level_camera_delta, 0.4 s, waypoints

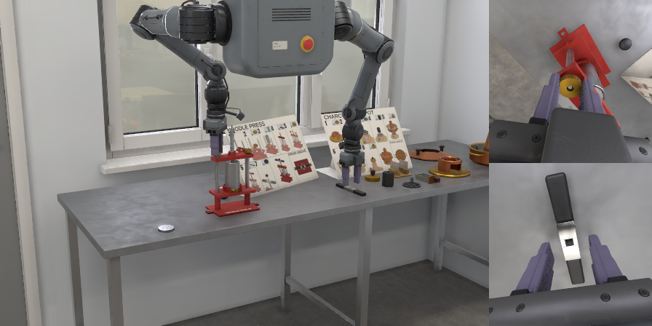R 433 727 2493, 1 100 0, 86 -1 50, 48. L -101 538 2238, 0 100 1, 29 -1 96, 30. Base. Camera 1529, 0 25 97, 100 0 0

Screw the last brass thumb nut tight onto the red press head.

R500501500 L500502499500554501515 B500500500
